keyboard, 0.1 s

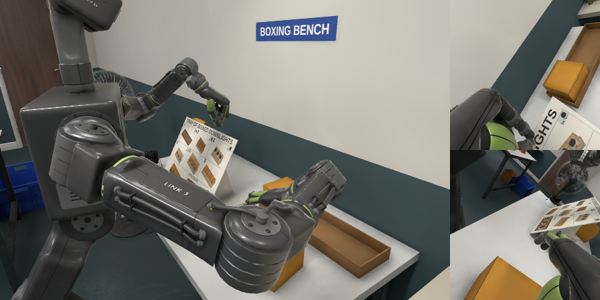R 99 467 654, -10 99 10, -68 -14 72, 96, tips 15 -36 106, 21 130 107, 4 130 108, -13 130 105, -31 125 83. L -30 301 1062, 0 100 0, -100 0 -3, 0, tips 14 -40 124, 18 -51 125, 7 -43 68, -10 -41 60, -22 -40 55. Base. Camera 613, -1 36 93, 100 3 0

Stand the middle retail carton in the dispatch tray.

R> f8
